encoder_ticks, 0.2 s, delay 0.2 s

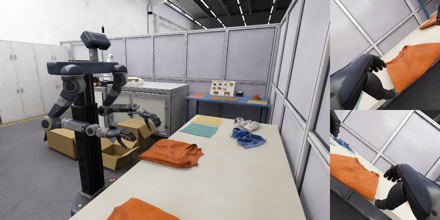R joints -28 -33 15 114 0 0 8, 424 -145 888, 68 17 -71, 69 18 70, 67, tips 15 6 124, 21 88 125, 4 88 125, -12 89 122, -27 88 109. L joints 28 -27 -21 120 38 -34 -50, 433 120 900, 55 -17 -82, -79 23 -57, 67, tips 15 -6 124, 21 -88 125, 4 -88 126, -13 -89 121, -28 -91 109. Torso joints 599. Base. Camera 1048 -919 1346, -43 86 -25, 89 45 1
1728,1670,2219,3346,2043,2047,2144,67,15,6,124,21,88,125,4,88,125,-12,89,122,-27,88,109,2361,1740,1805,3413,2482,1664,1473,67,15,-6,124,21,-88,125,4,-88,126,-13,-89,121,-28,-91,109,599,0,0,2048

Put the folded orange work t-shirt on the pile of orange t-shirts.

1757,1689,2193,3275,2034,2135,2132,68,15,5,124,21,88,125,4,88,125,-12,89,122,-28,91,109,2102,1711,1991,3303,3064,1868,974,67,15,-5,124,21,-88,125,4,-88,125,-13,-88,121,-27,-91,109,599,0,0,2048
